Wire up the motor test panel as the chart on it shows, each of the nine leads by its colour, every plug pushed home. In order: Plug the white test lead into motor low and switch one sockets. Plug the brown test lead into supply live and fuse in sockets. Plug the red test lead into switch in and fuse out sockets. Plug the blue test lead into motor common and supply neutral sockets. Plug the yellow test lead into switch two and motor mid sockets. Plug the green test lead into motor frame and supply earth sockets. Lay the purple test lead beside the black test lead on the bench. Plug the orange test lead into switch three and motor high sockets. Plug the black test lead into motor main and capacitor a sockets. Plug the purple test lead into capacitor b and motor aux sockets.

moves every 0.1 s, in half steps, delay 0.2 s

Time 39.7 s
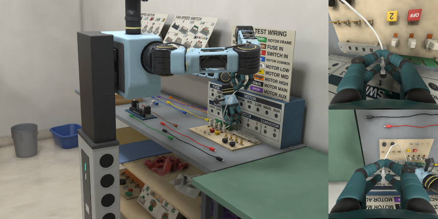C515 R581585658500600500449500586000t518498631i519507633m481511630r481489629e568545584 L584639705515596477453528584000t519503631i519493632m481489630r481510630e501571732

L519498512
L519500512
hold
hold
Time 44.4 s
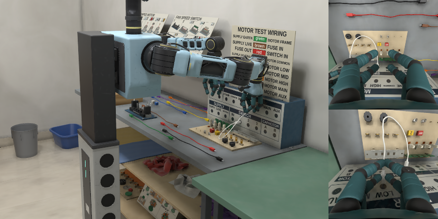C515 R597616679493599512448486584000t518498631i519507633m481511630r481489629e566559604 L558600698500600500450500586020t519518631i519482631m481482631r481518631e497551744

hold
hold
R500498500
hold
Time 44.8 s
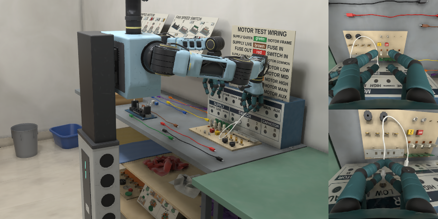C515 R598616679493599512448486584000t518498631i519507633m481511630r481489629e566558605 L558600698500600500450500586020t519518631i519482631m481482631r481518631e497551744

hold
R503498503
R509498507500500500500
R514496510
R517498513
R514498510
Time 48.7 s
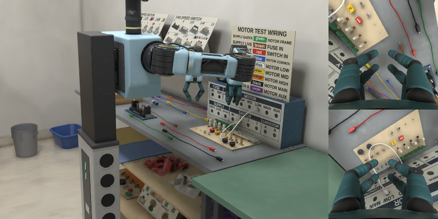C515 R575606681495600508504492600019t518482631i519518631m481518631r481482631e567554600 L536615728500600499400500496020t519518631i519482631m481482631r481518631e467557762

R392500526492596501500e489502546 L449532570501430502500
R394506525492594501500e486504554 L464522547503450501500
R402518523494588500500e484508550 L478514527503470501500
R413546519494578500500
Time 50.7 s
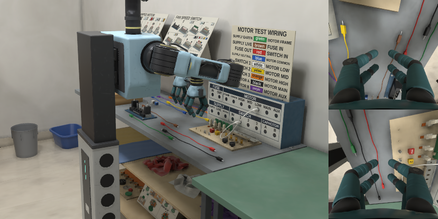C515 R538624691499600500593501537019t518482631i519518631m481518631r481482631e561564618 L524624746500600500422500438020t519518631i519482631m481482631r481518631e450557765

hold
B500501500
B500507501
B501518504
B501531506
B501542508
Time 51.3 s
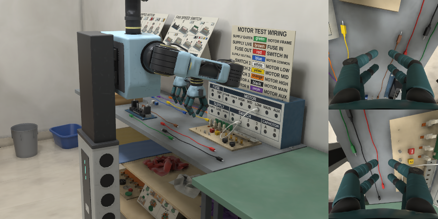C515 R537624691499600500593501537019t518482631i519518631m481518631r481482631e561564618 L523624747500600500422500438020t519518631i519482631m481482631r481518631e450557766

B501551510
B501556512
B501557512
B501553511
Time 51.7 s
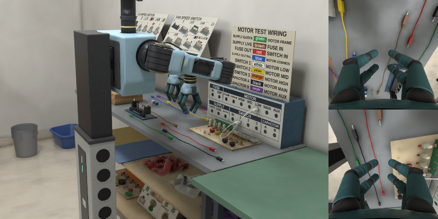C515 R529624707499600500592501539019t518482631i519518631m481518631r481482631e554564635 L514624763500600500423500436020t519518631i519482631m481482631r481518631e440557780

L500498494 B501547509
B501539507
B501528505
B501514503
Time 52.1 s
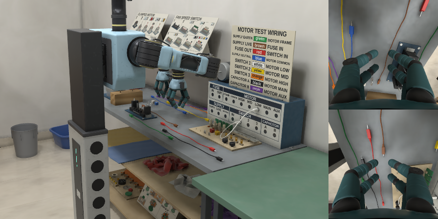C515 R517624730500600499591500542019t518482631i519518631m481518631r481482631e545564658 L500624785500600499425500433020t519518631i519482631m481482631r481518631e426557799

hold
hold
hold
hold
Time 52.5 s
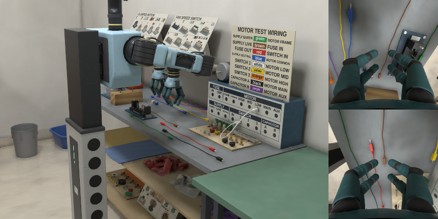C515 R513624738500600500591500543019t518482631i519518631m481518631r481482631e542564665 L496624792500600499426500433020t519518631i519482631m481482631r481518631e422557806

hold
hold
hold
hold
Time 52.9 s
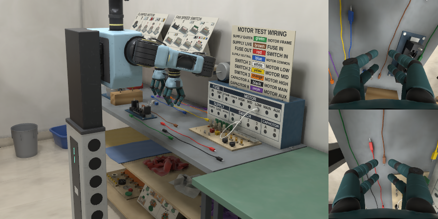C515 R513624737500600500591501542019t518482631i519518631m481518631r481482631e541564666 L496624792500600500426500433020t519518631i519482631m481482631r481518631e421557805

R501518496
R499540498
R499568498
R501586497
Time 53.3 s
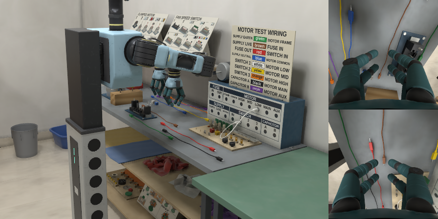C515 R514624737500600500591500542019t518482631i519518631m481518631r481482631e541564666 L496624792500600500426500433020t519518631i519482631m481482631r481518631e421557806

R503594497
R503592497
R501580497
R501566496
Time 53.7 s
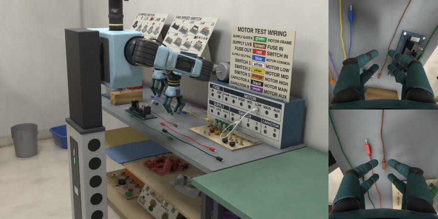C515 R514637737499600499591501542019t518482631i519518631m481518631r481482631e539570666 L496624792500600500426500433020t519518631i519482631m481482631r481518631e421557806

R499546496e491514503
R499530496
hold
R499506498502500499500
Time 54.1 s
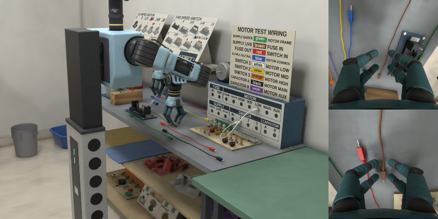C515 R514649737499600499591501542019t518482631i519518631m481518631r481482631e537575666 L496624792500600500426500433020t519518631i519482631m481482631r481518631e421557806

hold
hold
Rt500505500i500495500m500495500r500505500
R499504498
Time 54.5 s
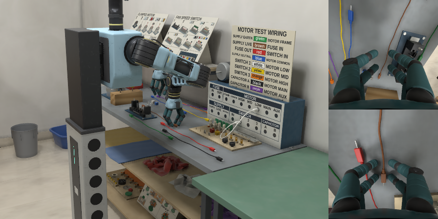C515 R514651737500600500591500542019t518482631i519518631m481518631r481482631e536576666 L496624792500600500426500433020t519518631i519482631m481482631r481518631e421557806

Rt500505500
Rt500505500i500495500m500495500r500505500
Rt500505500i500495500m500495500r500505500
Rt500505500i500495500r500505500
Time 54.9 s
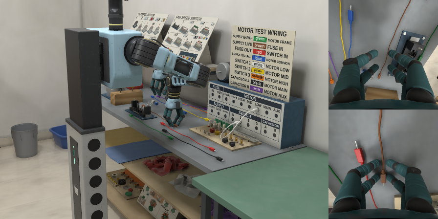C515 R514651737500600500591500542010t518487631i519514631m481514631r481486631e536576666 L496624792500600500426500433020t519518631i519482631m481482631r481518631e421557806

Rt500505500i500495500m500501500r500501500
Rt500505500i500495500
Rt500505500i500495500r500500499
Rt500506500i500494500
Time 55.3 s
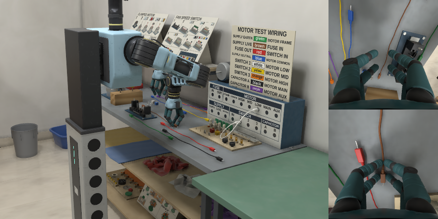C515 R514651737500600500591500542000t518493631i519508631m481512631r481486632e536575667 L496624792500600500426500433020t519518631i519482631m481482631r481518631e422557806

Rm500499500
Rt500506499i500492499
Rt500509495i500488494m500490496r500509497
Rt500519489i500473484m500475488r500524489
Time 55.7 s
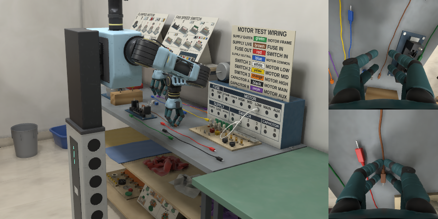C515 R514650737499600501590500543000t518494633i519508633m481514631r481486631e537575666 L496624792500600500426500433020t519518631i519482631m481482631r481518631e422557806

Rt500528481i500462471m500464476r500536477
Rt500529480i500460468m500463473r500537474
Rt500528481i500461469m500464474
R498504494r500536475
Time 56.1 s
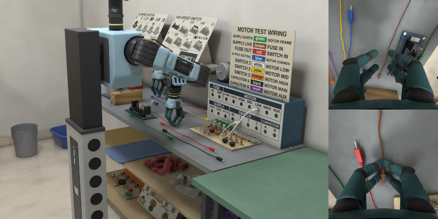C515 R514651737500600501591500542000t518496631i519506632m481510631r481489630e537576666 L496624792500600500426500433020t519518631i519482631m481482631r481518631e422557806

R499498496
R499492496
R497478497
R497466499
R498456501
R497456503
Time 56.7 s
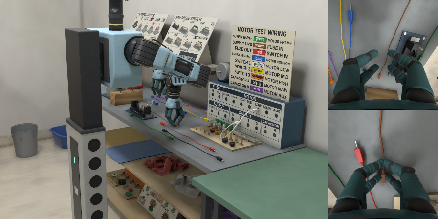C515 R514650737500600500591500542000t518496631i519506632m481510630r481489630e537575666 L496624792500600500426500433020t519518631i519482631m481482631r481518631e421557806

R498466501
hold
hold
hold
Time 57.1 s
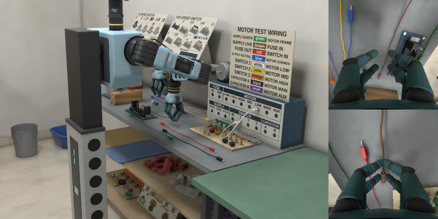C515 R514643738500600500591500543000t518496631i519506632m481510630r481489630e538573666 L496624792500600500426500433020t519518631i519482631m481482631r481518631e421557806

hold
R505486496500498500500 L499498498
R513470495 L500498500
R525452493500494500500
R538442493500492500500
